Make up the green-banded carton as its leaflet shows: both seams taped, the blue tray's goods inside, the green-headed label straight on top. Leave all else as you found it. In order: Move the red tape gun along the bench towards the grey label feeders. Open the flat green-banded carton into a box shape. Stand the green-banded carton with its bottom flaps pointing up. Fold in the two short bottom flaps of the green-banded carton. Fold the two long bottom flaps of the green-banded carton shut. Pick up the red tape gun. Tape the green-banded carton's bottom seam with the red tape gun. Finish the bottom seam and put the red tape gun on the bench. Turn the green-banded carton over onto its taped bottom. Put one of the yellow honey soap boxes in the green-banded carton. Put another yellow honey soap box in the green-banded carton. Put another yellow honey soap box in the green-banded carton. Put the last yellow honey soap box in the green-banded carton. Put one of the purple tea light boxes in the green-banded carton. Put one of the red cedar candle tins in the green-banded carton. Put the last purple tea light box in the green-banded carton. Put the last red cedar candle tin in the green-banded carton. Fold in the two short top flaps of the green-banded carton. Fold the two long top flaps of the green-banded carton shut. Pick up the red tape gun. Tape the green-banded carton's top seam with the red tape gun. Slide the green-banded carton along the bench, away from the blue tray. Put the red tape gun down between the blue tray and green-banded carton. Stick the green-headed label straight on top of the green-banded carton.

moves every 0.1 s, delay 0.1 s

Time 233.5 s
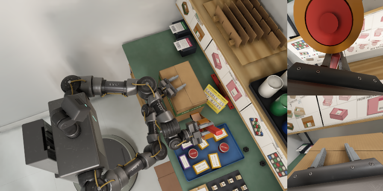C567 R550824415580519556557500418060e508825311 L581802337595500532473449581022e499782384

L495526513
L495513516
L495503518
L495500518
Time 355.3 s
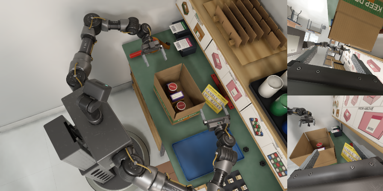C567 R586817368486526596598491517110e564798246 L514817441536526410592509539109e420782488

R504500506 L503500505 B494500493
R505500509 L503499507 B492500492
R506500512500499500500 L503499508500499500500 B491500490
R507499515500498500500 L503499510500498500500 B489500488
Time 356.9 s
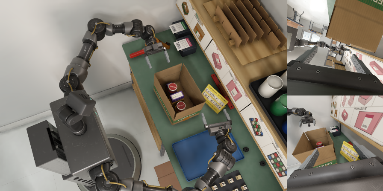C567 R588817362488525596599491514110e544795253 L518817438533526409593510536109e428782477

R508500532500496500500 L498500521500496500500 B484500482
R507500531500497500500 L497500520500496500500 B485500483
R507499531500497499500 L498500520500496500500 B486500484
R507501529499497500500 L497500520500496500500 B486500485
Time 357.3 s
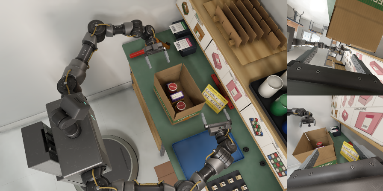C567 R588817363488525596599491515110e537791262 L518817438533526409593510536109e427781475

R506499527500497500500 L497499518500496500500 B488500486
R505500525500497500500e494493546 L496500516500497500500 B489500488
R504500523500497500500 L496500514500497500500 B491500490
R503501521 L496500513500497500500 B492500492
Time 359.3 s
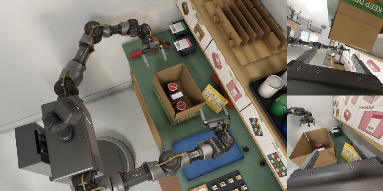C567 R586820369485526596598491518110e522793290 L514821441536526410591510539109e423784473

R500530501e500529500 L500530500e500527500
R500531500e500530500 L500530500e500527500
R500528500e500528500 L500529499e500527500
R500525499e500526500 L500526500e500527500
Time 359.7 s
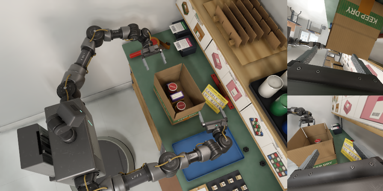C567 R586832369485526595598491517110e522804290 L514832441536526410591509539109e423794473

R500521500e500523500 L500522500e500525500
R500513500e501515500 L500513500e499518500
R500505500
hold
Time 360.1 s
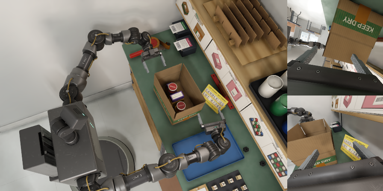C567 R586836369485526596598491518110e522810290 L514836442536526410591510539109e423801473

hold
hold
hold
R494498499e507488482 L500497497500499500500
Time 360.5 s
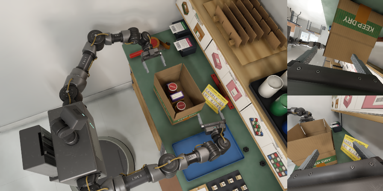C567 R586836369485526596598491517110e522810290 L514836442536526410591510539109e423801473

R485494497500499500500e513483465 L500492494500498500500
R477489494500497500500e515485455 L499489491
R476490496499496499500 L501489488500498500500
R481493507 L506494483
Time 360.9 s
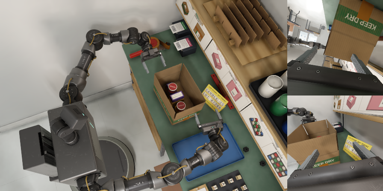C567 R579833368483526595597490520110e526806277 L514833438538526411590510542109e420800474

R484498519 L510499479
R487501526 L512502476
R488502526 L512502476
R489502523 L511502476
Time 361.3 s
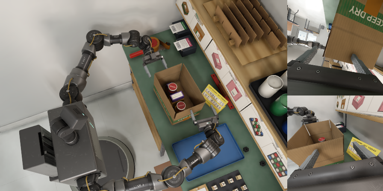C567 R574833377482526595597491521109e526806279 L518833429539526411590510542109e422802474

R489504521 L510504477
R490507521501499497500 L509506478499500503500
R490508521502498494500 L509507478496499505500
R491511520505498491500 L508509480493499507500
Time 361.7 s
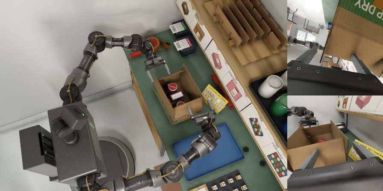C567 R571835385482526595596486523109e524807285 L521835422540526412588515544109e424804473

R493513517507498490500 L506511482491498508500
R495514515508498488500 L504512484489498511500
R499515512509497485500 L502515486487498513500
R502521509510498484500 L499521490486499514500
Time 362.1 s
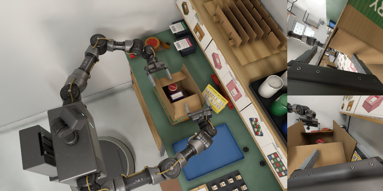C567 R569838389481520596593471524110e522813288 L522838417540520411585529544109e426811472

R503524506511498481497 L500524495485498516500
R500517503510497475500 L503516499484496522500
R497504501509496469492 L505504501484496528492
R493498499507496468500 L507499501486496529500
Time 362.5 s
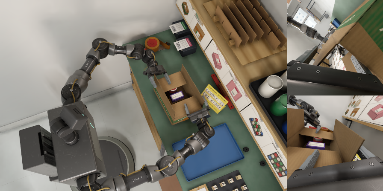C567 R568842391481514597579444523101e521818289 L524841416540513409573555540107e427817470

R492501498506497472487 L509503503488497527482
R491504497505497476500 L511505505489497523500
R488506498504496478490 L511506506491497519490
R486508498503495479490 L512508506492497517490
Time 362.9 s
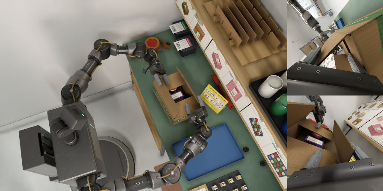C567 R565841389483512598559422520074e524819280 L527841417539514409551579534077e430818469

R485510499502496480490 L512510507492497516490
R484512499501496481490 L513511507493497514490
R485512500500496484495 L511510507496498507490
R490513501499497490500 L510505506506501490490
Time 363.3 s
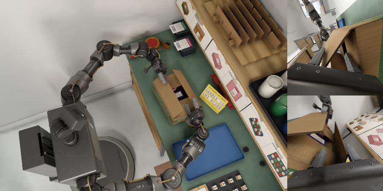C567 R561842389483513598541411519056e525820275 L530843419539514409541586530053e435818467

L507499506515504473490
R497510502 L505495506522506459490
L503493506524508452500e497483503
L501494506526509449500
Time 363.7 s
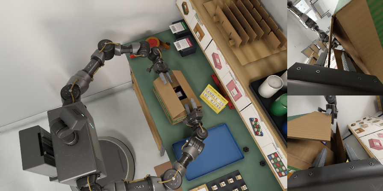C567 R560842389482513598540410519056e525819274 L532840419539515409575551541045e436814467

L500494506526509449500
L499494506526509449500
L499494506525508451516
L499493507523508456500
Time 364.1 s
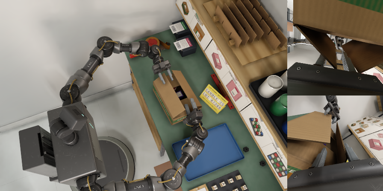C567 R560842389482514597539410520056e525819274 L531837420538517409592482535045e435808468

L502493508519506465540
L506496509510503484500
L510501510501499502529
L514507510494496517500
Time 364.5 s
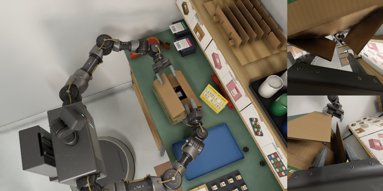C567 R560842389482514597539410520056e525819274 L533834422539518410585455528102e436805468

L514512509491495525507
L513514507490494526500
L510514504491494524500
L507513502492494519500
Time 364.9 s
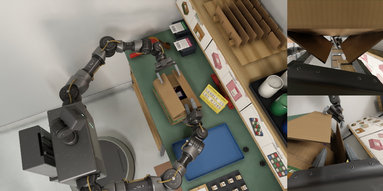C567 R560842389482514597539410520056e525819274 L536837423538520410592486536107e441807465

R499507502499500506509 L505511500494495514500
R501498501495503522500 L504508500497497508500
R505487500491505538514 L503507500499498504496
R509474495490506545500 L502508501
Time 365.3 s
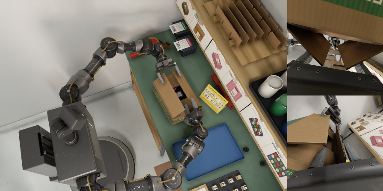C567 R560841389482514597560423523069e525819275 L537838423539520410592499539107e441808465

R513465490491506542500 L502509501500499502490
R516458482492506536500e506478486 L502513500501499501490
R517458476494505530505e508477482 L501517500501499501477
R520465468494504525500 L500523501
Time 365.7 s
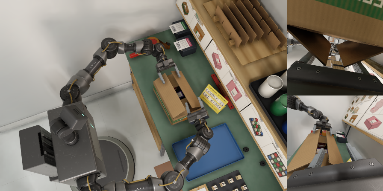C567 R566826383483514597590463521075e527812270 L537841423539520410592500539085e442810465

R515479472496505521485 L501522501501499501487
R497487493498511511500e501513475 L501523501
R477491516499518503500e498528476 L501523501
R466491529499523498500 L500523501
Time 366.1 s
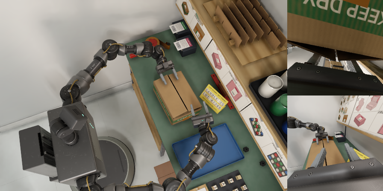C567 R565819379493514599598480510060e527814262 L537846423539519410592499540072e443813464

R466490530501525499500 L500520501
R467492529502525500500
R469496528502526502500 L500514501502500502500
R472501529502527504500
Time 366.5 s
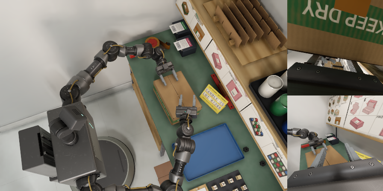C567 R552815390525513596595480478060e525824263 L537848423539518410592500540072e443815463

R476508530503527505500
R480517530503527507500e483523549
R485527529502527508500e479522552
R491538528501526510500e478515552
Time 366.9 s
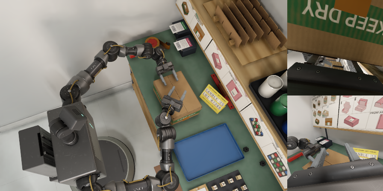C567 R543821401558513580581490442060e520832280 L537848423539518410592500539073e443815463

R497549527500525510500e476510552
R503556526499522510500e476506548
R507553522499518508500e477505541
R507536514499511505500
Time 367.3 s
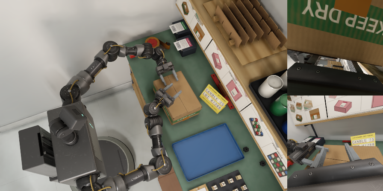C567 R543838410574521564566499425060e512836298 L537848423539518410592500540073e443815463

hold
hold
hold
hold
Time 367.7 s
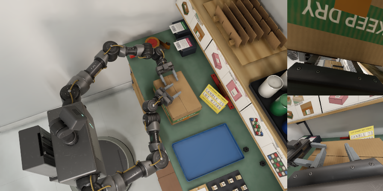C567 R544841411576522561562500422060e510836301 L537848423539518410592500539073e443815463

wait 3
R503503502
R504504503
R504504503
hold
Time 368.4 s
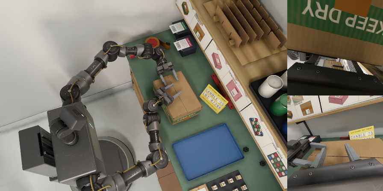C567 R545842411576522561562500422060e510836301 L537848423539518410592500540073e443815463

hold
hold
Re497505501
Re492513502
Re488519504
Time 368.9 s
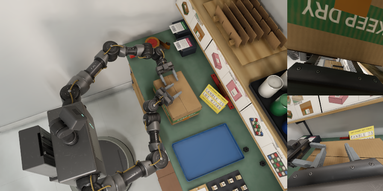C567 R545842411576522561563500422060e509838302 L537848423539518410592500540072e443815463

Re485522505 L500514502
hold
hold
hold
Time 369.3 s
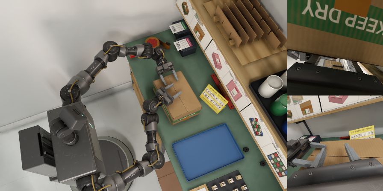C567 R544842411576522561562500422060e505844303 L537848423539518410592500540072e443815463

R502503502
R502510502500502501500
R503519502500504501500 L500513502
R502525501 L500508502
R501524501 L499502504503500502476
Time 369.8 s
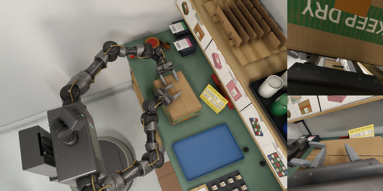C567 R545847411578523558560500420060e503845304 L537848423539518410592500540072e443814463

R501516500 L497492510
L493482518504500500500
L487480528512503497500
L480488536522506494500
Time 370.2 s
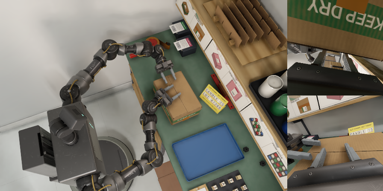C567 R544848412578520559560500420060e503845304 L534843428538524411592497539048e441808465

L476495540529509493500
L474501542530511492500
L474506544530513492500
L474512545530515492500
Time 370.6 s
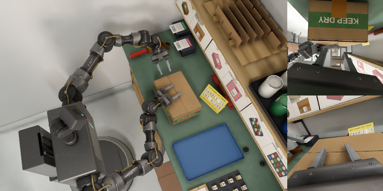C567 R544848411578520559560500420060e503845304 L525842444532551420594474521048e439789466

L474515545530517493500
L474517545530519494500
L474519547529520494500
L475520547528522494500
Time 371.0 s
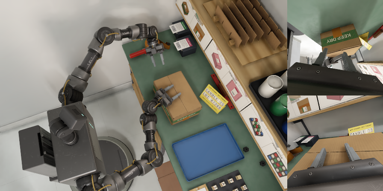C567 R544848412578520559560500420060e503845304 L516846458524572435592463492048e441777462

L475522547527523495500
R502514500 L475522546526525497500e531512484
L476522546526526499500e532518484
L477520546525528500500e527520487
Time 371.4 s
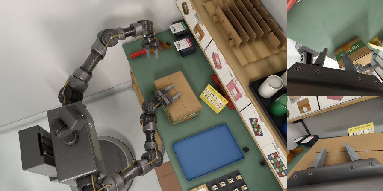C567 R544848412578519559560500420060e503845304 L507853476515589457581464454048e450780457

L477519547525528501500e517517492
L477518547524529502500e505511499
L477516548523529504500e500506501
L480512546521528505500e494501505
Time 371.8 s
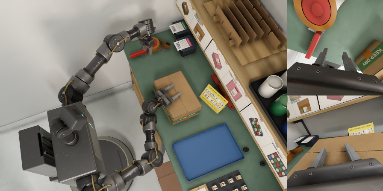C567 R544848412578519559560500420060e503845304 L498859494505599484557484420048e453784456

L488508532515519504500e495501504
Le496500503
hold
hold
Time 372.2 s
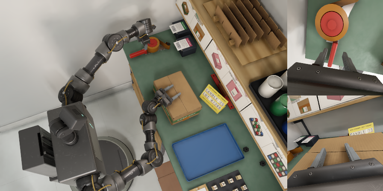C567 R544848412578519559560500420060e503845304 L494861504500600500539500408048e452784457

hold
hold
hold
L503504502
hold
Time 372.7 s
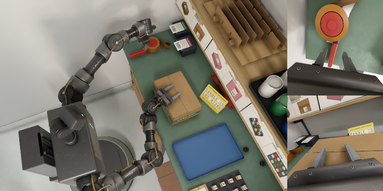C567 R544848412578519559560500420060e503845304 L494861504500600500539500408048e452784457

L503504502
hold
hold
hold
L501519502500501500500
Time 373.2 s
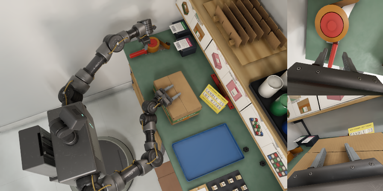C567 R544848412578519559560500420060e503845304 L494862504500600500539500408048e453785457

L501535502
L500547502e499529505
L501543503e503531501
L500537503e504529500
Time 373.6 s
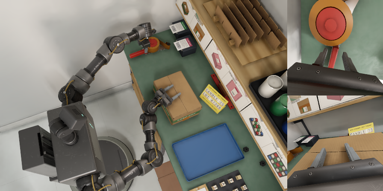C567 R544848412578519559560500420060e503845304 L494875504500600500538500408048e453794458

L501528502
L502517501
L502509501
hold
